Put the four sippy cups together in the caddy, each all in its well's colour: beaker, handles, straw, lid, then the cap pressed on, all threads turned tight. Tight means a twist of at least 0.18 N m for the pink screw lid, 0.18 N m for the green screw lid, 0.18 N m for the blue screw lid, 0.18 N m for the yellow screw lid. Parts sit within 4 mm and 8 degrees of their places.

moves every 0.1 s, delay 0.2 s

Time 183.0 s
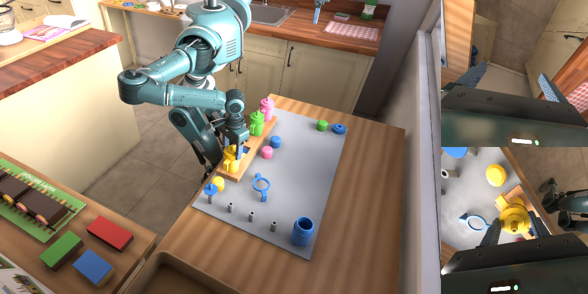C542 R511669430500600501437499577057e437602429 L619615618499600500531500595110e553563655

hold
hold
hold
R500491500
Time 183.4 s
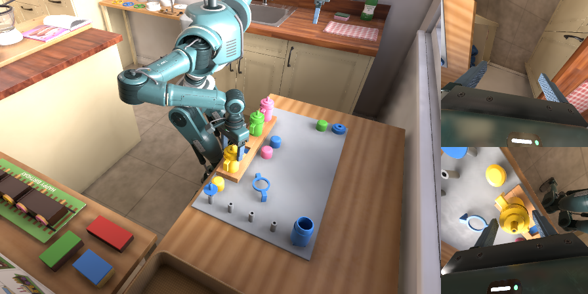C542 R511669430500600501437499578073e437602429 L619615618499600500531500595110e553563655

R501481499500500500490
R509469495
R519463489
R536468480
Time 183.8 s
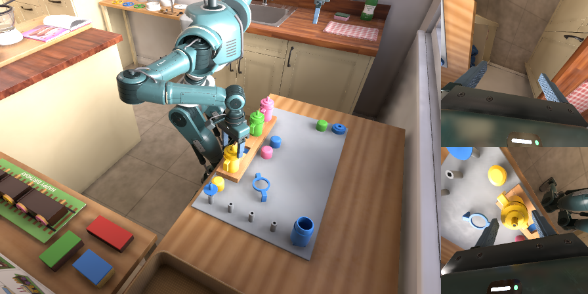C542 R513662429500600501437499578062e437602428 L619615618500600500531500595110e553563655

R549478472500501500500
R557489468
R559495467
R559498467
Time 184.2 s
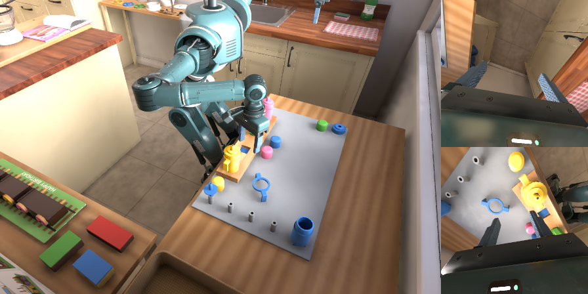C542 R531652419500600501438499578063e456604420 L619615618500600500531500595110e553563655

R560499466499501500500
R560500466e563502498
R559500466e564498504
R556501467
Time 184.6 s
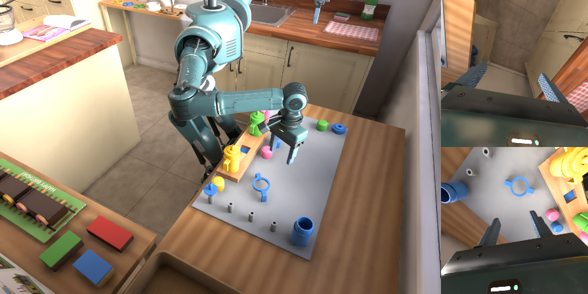C542 R556651405499600502439498579063e482607417 L619615618500600500531500595110e553563655

R551503470498501499500
R537506477
R523508485
R510507491
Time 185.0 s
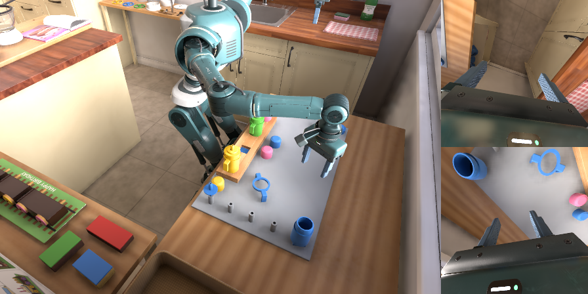C542 R576652394500600501439499579063e507606422 L619615618500600500531500595110e553564655

R504503496499500500500
R500501499
R500500500
hold
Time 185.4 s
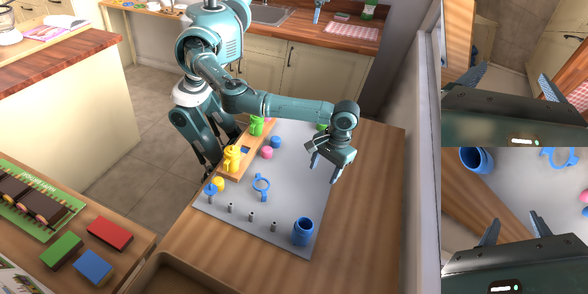C542 R579653392500600500439500579063e511606424 L619615618500600500531500595110e553564655

B499497500
B498491500
B497484501
B496478502
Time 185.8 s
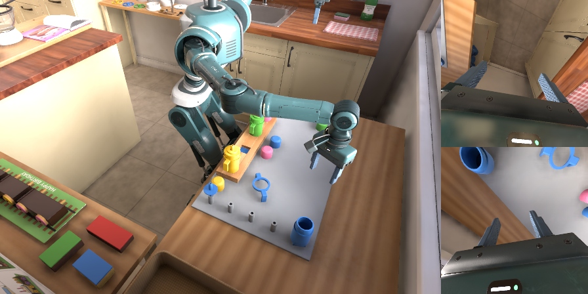C542 R579653391500600500439500579063e510606422 L618615617499600500531501595110e553564654

B495473502
B493469502
B493466502
B492464502
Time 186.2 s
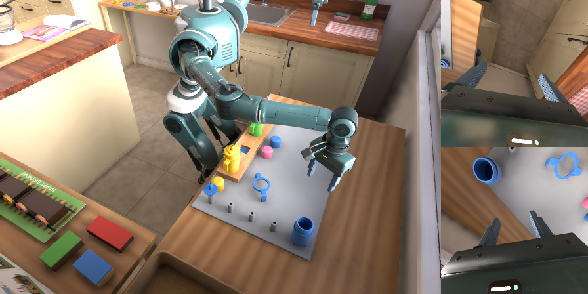C542 R574653382500600500439500579063e506606413 L613615608499600500530501595110e547564644

B493464502
B493465502
B494468502
B494471502
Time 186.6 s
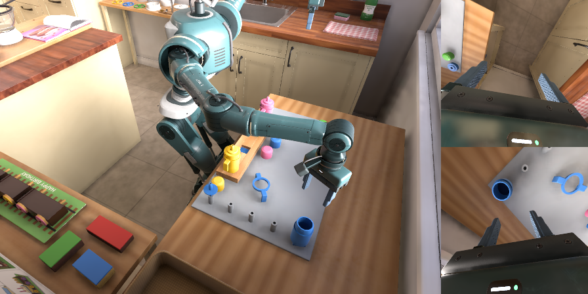C542 R567653367500600500438500579063e499606400 L604615594500600500530500596110e539564632

B495476501
B496482501
B498489501
hold
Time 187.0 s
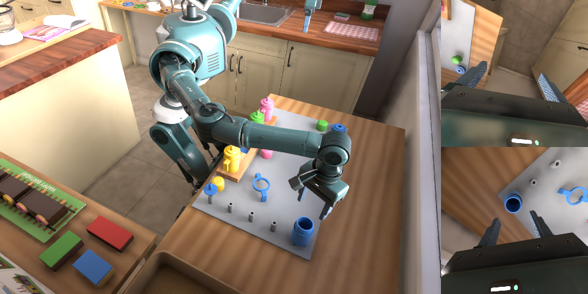C542 R563654360500600500438500579063e494606391 L599615586500600500529500596110e533564623

hold
hold
hold
hold
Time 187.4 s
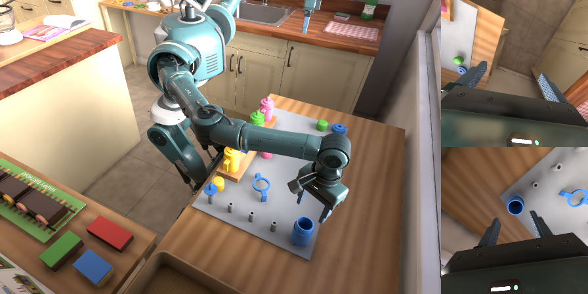C542 R563653359500600500438500578063e494606390 L599615586500600500529500596110e533564622

R500506500
R500512501
R500522501
R500528500
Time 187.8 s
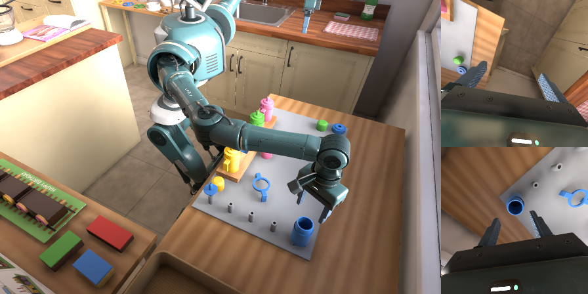C542 R563657360500600500438500578063e494607390 L599615586500600500529500596110e533564622

R499526500
R500518500
R500508500
R500503500
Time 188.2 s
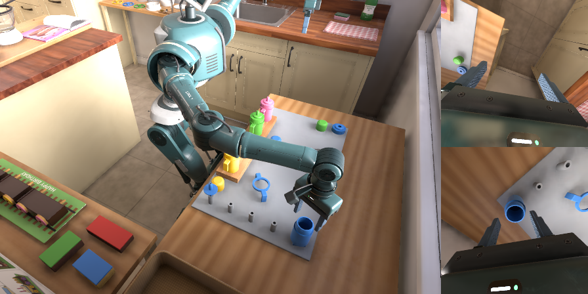C542 R563666360500600500438500578063e493611390 L599615586499600500529500596110e533564622

hold
hold
R500508501
R500516502500499500500
R500520501
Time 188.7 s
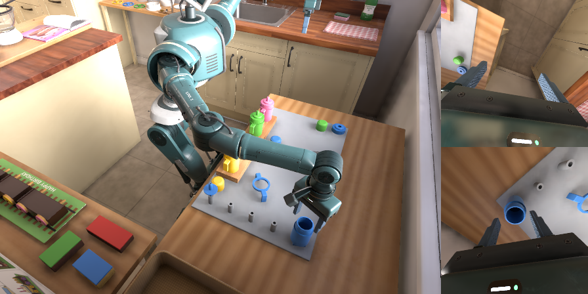C542 R563667360500600500438500578063e493612390 L599615586500600500529500596110e533564622

R500517500500500500478
R500511500
hold
hold
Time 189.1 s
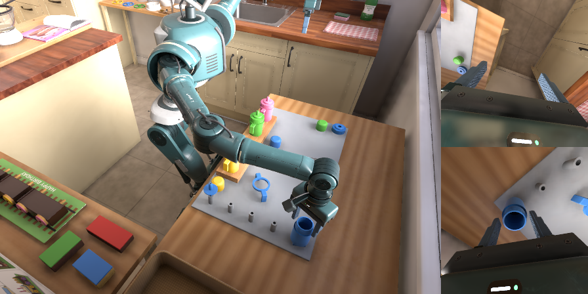C542 R563674360500600500438500578048e494615390 L599615586499600500529500596110e533564622

R500501500
R500501500500500500493
R500496501500500500504
R500488502
R501479512500497500500
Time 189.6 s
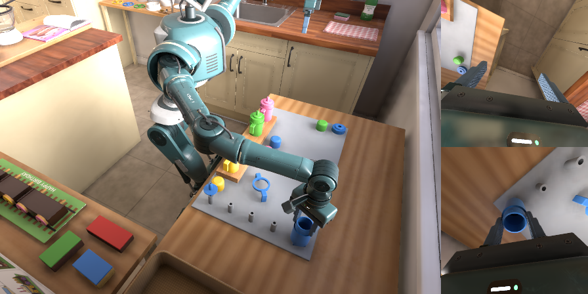C542 R563674360500600500438500578047e494615390 L599615586500600500529500596110e533564622

R502475530500494500500
R502478548500488500500
R501485560500482500500
R497491565501477500500
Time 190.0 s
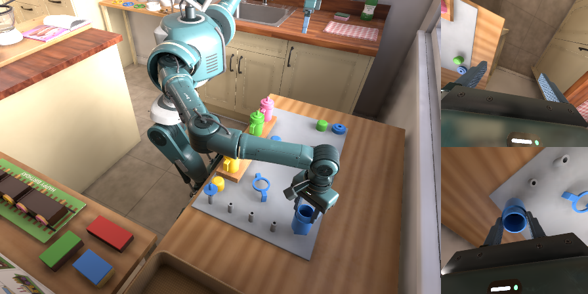C542 R563665371500600499431501572047e489612388 L599615586499600500529500596110e533564622

R494495566501475500500
R489496566501475500500
R485496565501475501500
R480496565501474501500
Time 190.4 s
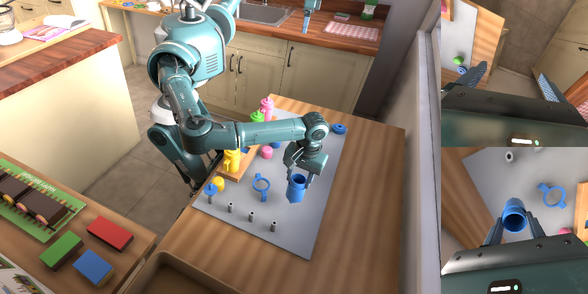C542 R560662398501600499411501545047e486612387 L599615586499600500529500596110e533564622

R476497563501474500500e500497500
R471497561501474500500
R467496559501474501500
R463496557501474501500
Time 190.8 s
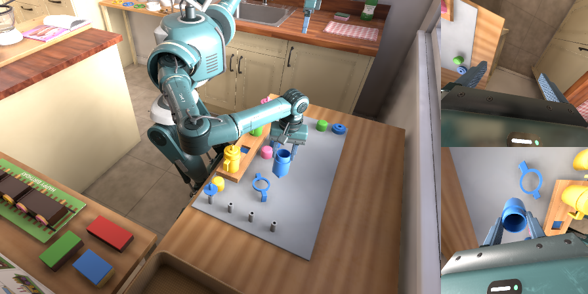C542 R550661424501600500401501510047e485611386 L599615586499600500529500596110e533564622

R460497555500474500500
R458500550500477500500
R458506545501483501500
R466511534501489501500
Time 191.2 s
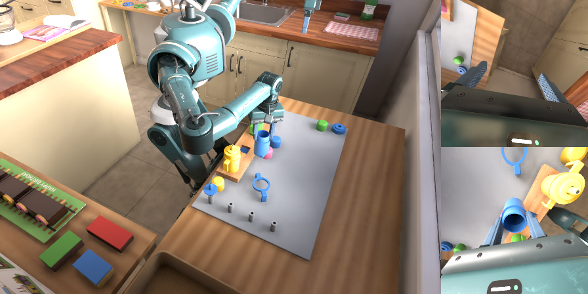C542 R534660446501600500403501475047e487612387 L599615586499600500529500596110e533564622

R479515521
R491513510
R497507503
hold
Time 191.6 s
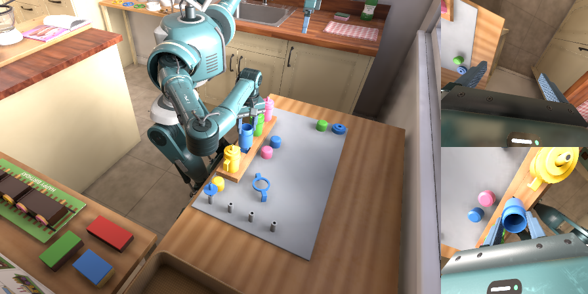C542 R524665456500600500406500466047e489615389 L599615586499600500529500596110e533564622

R500500500500499500500
hold
hold
R501504500500501501500
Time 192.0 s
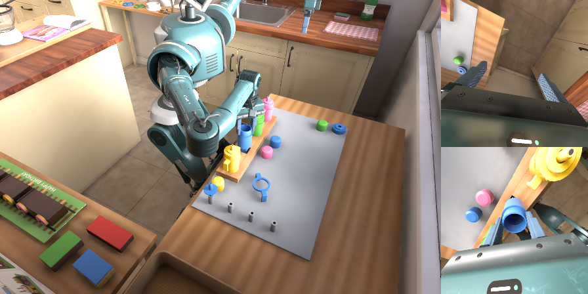C542 R524665456500600500406500465047e489616389 L599615586500600500529500596110e533564622

R502508500
R501511500e500501500
R500512500
R500510500
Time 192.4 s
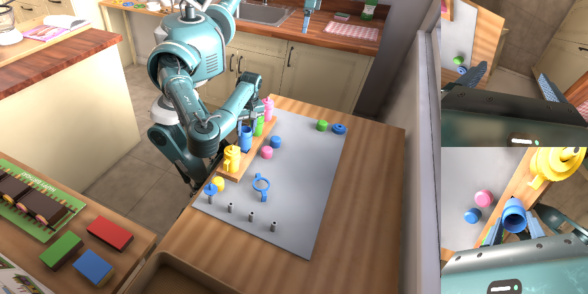C542 R524668456499600501406499466047e490616389 L599615586499600500529500596110e533564622

R500509500
hold
hold
hold
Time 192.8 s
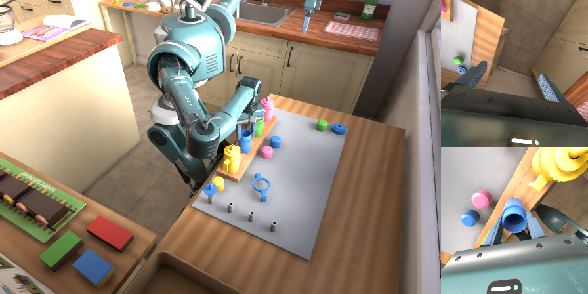C542 R524671456499600501406500466047e489618389 L599615586500600500529500596110e533563622

R500501500500500500515
hold
hold
hold
hold
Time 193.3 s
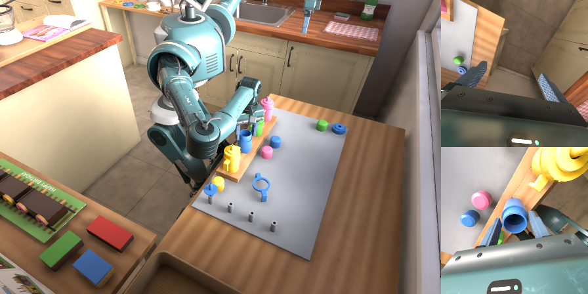C542 R524672456499600501406500466062e489618389 L599615586499600500529500596110e533564622

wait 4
R501500501
hold
R500500500
hold
R500499500
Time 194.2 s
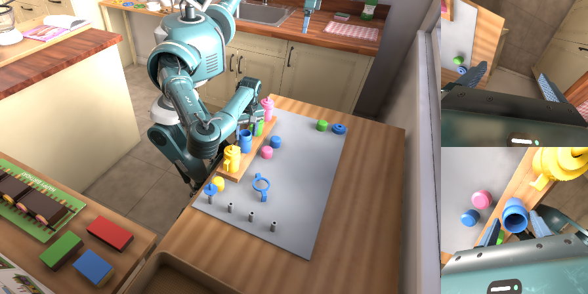C542 R524671456499600500406499466062e490618389 L599615586500600500529500596110e533564622

R501493501
R502486500500500500514
R505479495
R510478487500501500500
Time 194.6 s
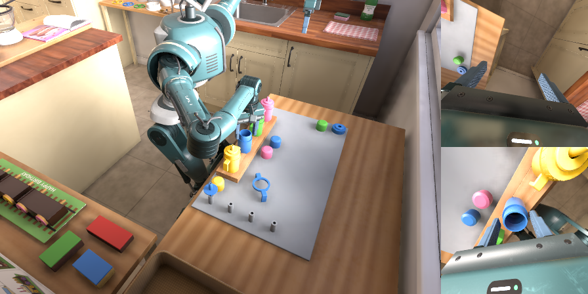C542 R524669456499600500406499466063e490617389 L599615586499600500529500596110e533564622

R519489473500504500500
R525502460500506500500
R524514450500506500500
R520520447500507500500
